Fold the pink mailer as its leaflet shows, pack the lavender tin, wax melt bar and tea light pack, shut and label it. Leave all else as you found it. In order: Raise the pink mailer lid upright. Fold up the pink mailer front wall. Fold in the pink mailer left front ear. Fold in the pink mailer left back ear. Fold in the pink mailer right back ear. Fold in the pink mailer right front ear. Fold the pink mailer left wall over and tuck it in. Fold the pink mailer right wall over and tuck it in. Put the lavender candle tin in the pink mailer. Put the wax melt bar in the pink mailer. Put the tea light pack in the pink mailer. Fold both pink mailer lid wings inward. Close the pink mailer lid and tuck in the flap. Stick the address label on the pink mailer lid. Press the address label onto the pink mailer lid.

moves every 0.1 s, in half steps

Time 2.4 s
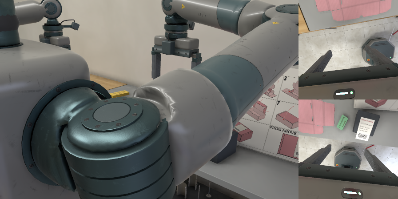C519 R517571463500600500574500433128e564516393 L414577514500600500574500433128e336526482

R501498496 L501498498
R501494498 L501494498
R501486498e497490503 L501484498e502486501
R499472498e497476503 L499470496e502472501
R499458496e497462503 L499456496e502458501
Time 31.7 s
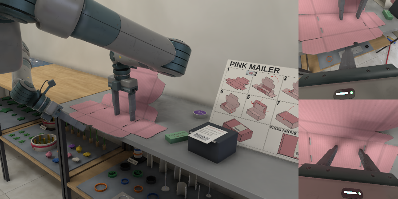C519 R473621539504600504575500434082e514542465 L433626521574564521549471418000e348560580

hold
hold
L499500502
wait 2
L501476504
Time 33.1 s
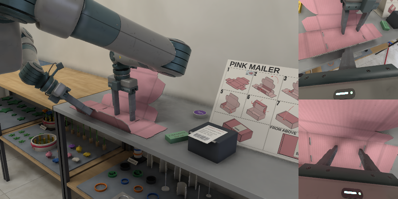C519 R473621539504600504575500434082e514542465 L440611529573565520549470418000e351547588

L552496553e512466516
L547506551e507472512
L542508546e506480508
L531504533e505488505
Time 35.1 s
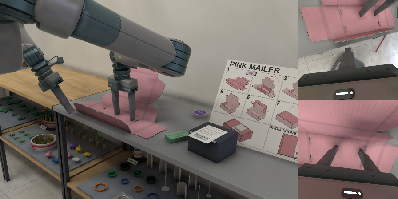C519 R473621539504600504575500434082e514542465 L417615538551586496559461430000e330520597

L479504524467500531500e503438511
L497508526471498525500e520450509
L518512527476498521500e537466508
L522510520e534482505
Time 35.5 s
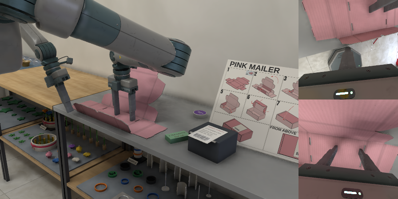C519 R473621539504600504575500434082e514542465 L415617543537591479566459437000e333511599

L512508509494500507500e520498501
hold
hold
hold
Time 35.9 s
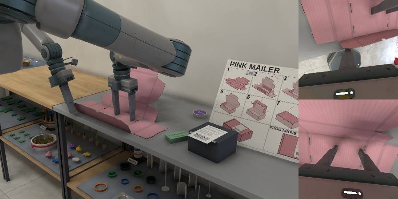C519 R473621539504600504575500434082e514542465 L417618544533591476568459439000e335510599

L512500532e494502498
L526498558e496492501
L548490562e524482502
L569484543e553480503
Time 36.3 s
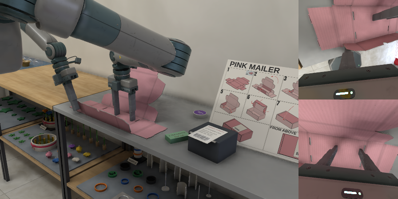C519 R473621539504600504575500434082e514542465 L420617550533591476568459439000e335509599

L586482518499500502500e576488501
L591486499e581498498
L579496473e580510494
L561508448e572520492
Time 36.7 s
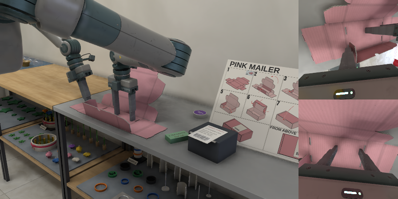C519 R473621539504600504575500434082e514542465 L435615553532592475568460439000e349508599

L540512434
L521512435
L507508456
L502504486
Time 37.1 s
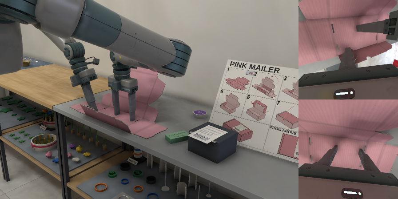C519 R473621539504600504575500434082e514542465 L441617542532592476568460439000e357512598

L491496533
L483486574
L478472600e445448513
L476462607500498500500e444446510
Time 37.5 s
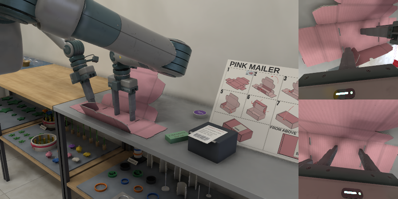C519 R473621539504600504575500434082e514542465 L439615549532591476568460439000e352508599

L479466612498492499500e440462507
L482476617496484501500e443480504
L482490624495478503500e450496501
L488500625495476503500e461504500
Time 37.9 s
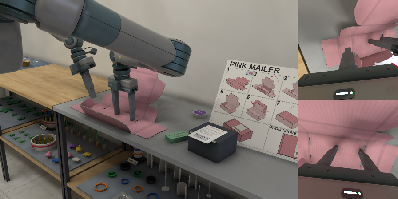C519 R473621539504600504575500434082e514542465 L435610569534591476572459444000e341503600

L511510617497480503500e496514499
L541514604498488501500
L566518588498494499500
L578522566497496497500
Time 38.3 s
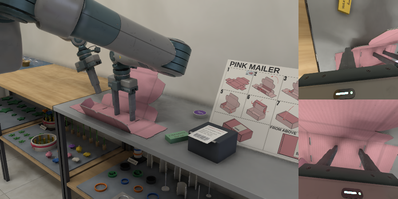C519 R473621539504600504575500434082e514542465 L440611591535591477578458453000e343507600

L574528524494494490500
L565532480491492485500e533542492
L539528446493494488500
L511520433496496491500
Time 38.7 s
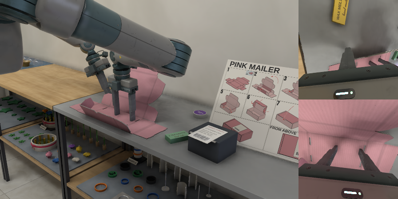C519 R473621539504600504575500434082e514542465 L450616592541588475577452458000e350515598

L477510438502504492500
L453502449506514493500
L453492449510526492500
L473484443515532491500
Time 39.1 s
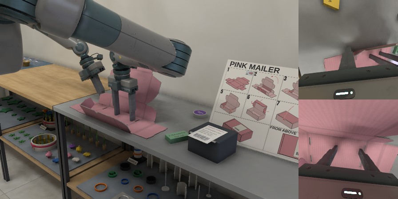C519 R473621539504600504575500434082e514542465 L446617582543586474573449454000e345513599

L498480429513528491500e510472503
L517482418508518494500e535474501
L540494417
L559508433
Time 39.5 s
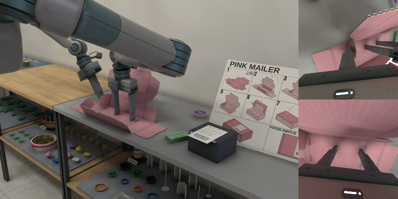C519 R473621539504600504575500434082e514542465 L447614567544586474562450440000e349509599

L571514457
L570516477
L550512492500500500500
L517504498
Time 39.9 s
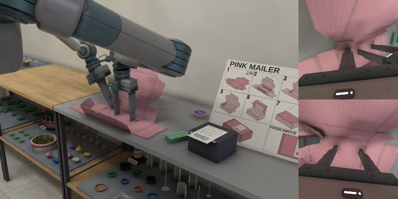C519 R473621539504600504575500434082e514542465 L458616562543586474562450440000e360512597

L467492508e474490506
L427482518e432476513
L413470539
L423456550
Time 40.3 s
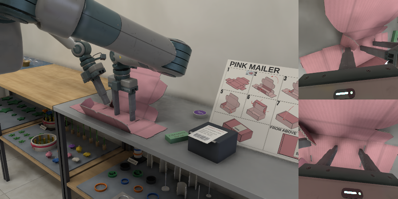C519 R473621539504600504575500434082e514542465 L449614564544586474562450440000e351509599

L436430541
R499532498 L450412518501500502517e433442505
R501504498502500499500 L479428486506500510500e493438504
R505476495506498502468 L509458465511500520519e558444499
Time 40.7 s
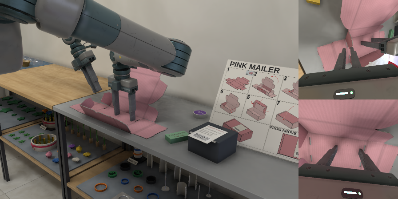C519 R473621539504600504575500434082e514542464 L440601569543587475563452439017e339500600

R528462478514498510500 L533480453516498525500e600452495
R554452458524498519460 L539488446518498525517e621456488
R573462441530498527468 L537490444518498525500
R579472436532498529464 L538498448520498526514
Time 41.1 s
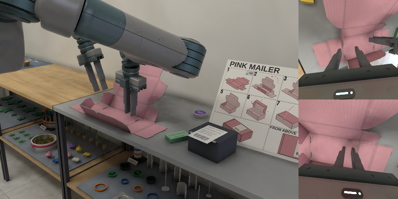C519 R480615534494599516575514436017e523539448 L446598561529594484570468436051e358492599

R588478438527504530500 L536518458520498526500
R596480442521510530500 L535542470519498523512
R606484451511520528500 L530564479517498523500
R609490464504524526500 L526576486517498521507e609536456
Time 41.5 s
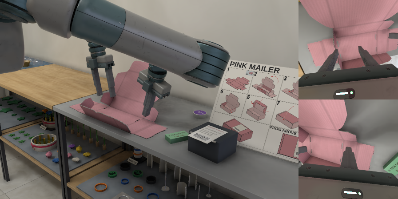C519 R495612524480594529569534437000e530536421 L452602555516599494574484434077e380492592

R601498502499520518500e505496464 L521576491516498517500e597542455
R587506539499512510500e497504534 L516570494515498514500e571554465
R568512572501506504500 L509556496e537562479
R545518582501504502500e485516583 L501546498e513558491
